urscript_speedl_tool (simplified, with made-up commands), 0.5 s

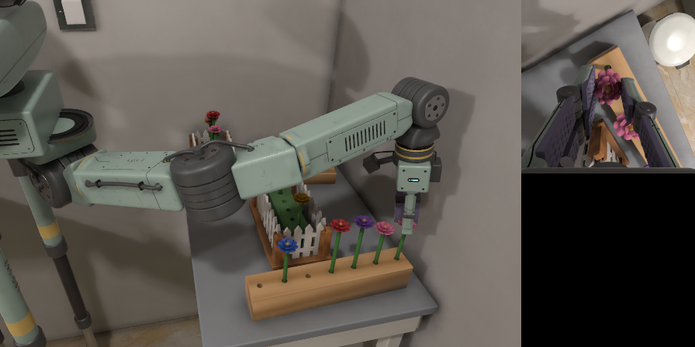R 300 494 592, 14 99 -4, -25 0 -97, 25. Camera 662, 2 55 83, 100 -3 0

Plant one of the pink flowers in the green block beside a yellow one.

speedl(in_tool([0.018, 0.001, -0.119, 0.00, 0.00, 0.00]), a=5)
rq_move(212)
